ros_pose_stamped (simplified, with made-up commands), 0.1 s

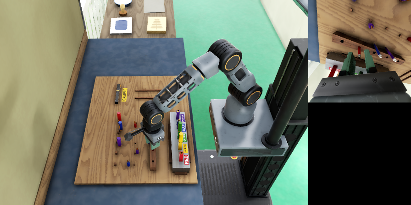R 479 235 97, 0 0 -100, 55 -83 0, 27. Base. Camera 466 934 1088, 0 -68 -73, -100 0 -1
pose: {position: {x: 0.4792, y: 0.2346, z: 0.0969}, orientation: {x: 0.958, y: 0.287, z: -0.001, w: 0.002}}
gripper: {position: 0.0269}
base: {forward: 0.0000, left: 0.0000, turn_left: 0.000}

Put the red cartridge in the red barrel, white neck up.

pose: {position: {x: 0.4786, y: 0.2348, z: 0.0888}, orientation: {x: 0.958, y: 0.286, z: -0.001, w: 0.001}}
